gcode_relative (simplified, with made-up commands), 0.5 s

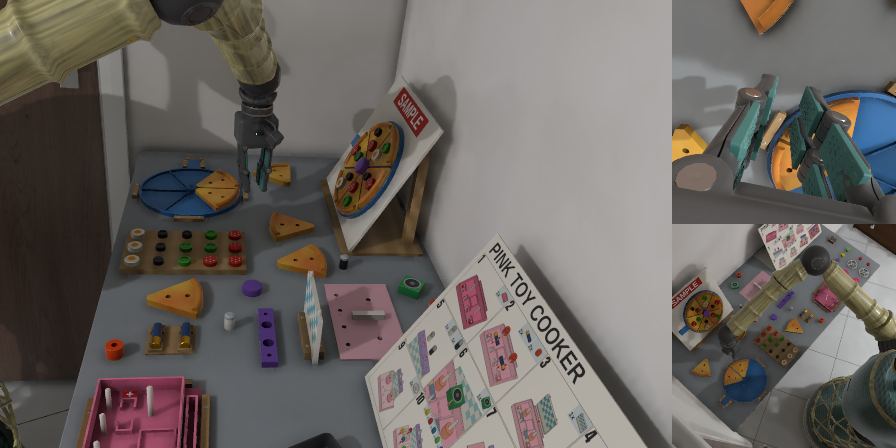R 775 13 69, 0 1 -100, -99 14 0, 24. Camera 280 -1102 683, 47 73 -50, 87 -48 11

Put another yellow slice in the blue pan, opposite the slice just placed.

G91 G1 X4.9 Y-85.4 Z-13.8 A-0.5 B-0.1 C-12.7 S23.5
